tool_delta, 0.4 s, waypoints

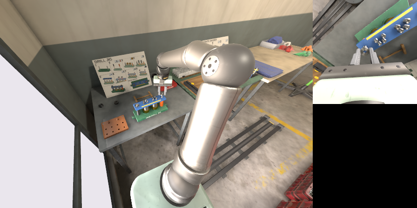R 40 457 544, 0 100 0, -100 0 4, 27. Base. Head -22 46. Camera 599, 0 72 69, 100 0 0

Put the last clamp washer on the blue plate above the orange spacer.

R498501509500498501487 B500500500 E500500
